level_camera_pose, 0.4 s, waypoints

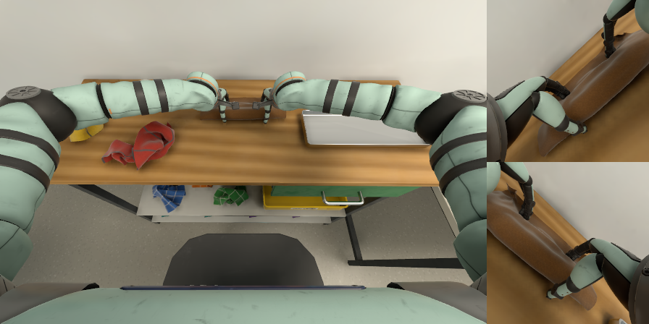R 72 491 460, -14 99 2, -6 -3 100, 70, tips 13 -2 105, 17 80 107, 3 80 105. L -62 491 459, 14 99 2, -5 3 -100, 63, tips 13 -3 105, 18 -78 106, 4 -79 105. Base. Head 0 55. Camera 1356, 0 88 47, 100 0 0
R518623365486599502494497600070t500500500i500500500m500500500 L485623365514599502495503400063t500500500i500500500m500500500 B500500500 E500500

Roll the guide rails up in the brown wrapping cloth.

R518623365486599502494497600060t500507500i501501499m500498500 L485623365514599502495503400069t500505499i500497500m500499500 E499500
